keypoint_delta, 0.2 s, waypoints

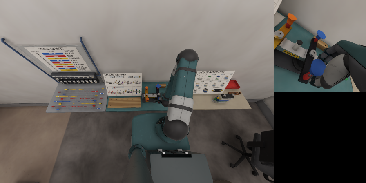R 242 887 378, -1 100 0, 26 0 96, 33, tips 16 21 124, 24 70 125, 6 69 125. Head 0 62. Camera 1037, 0 88 47, 100 0 0

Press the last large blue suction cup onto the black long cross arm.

R504502499502500504500501496t500502500i500498500m500500500
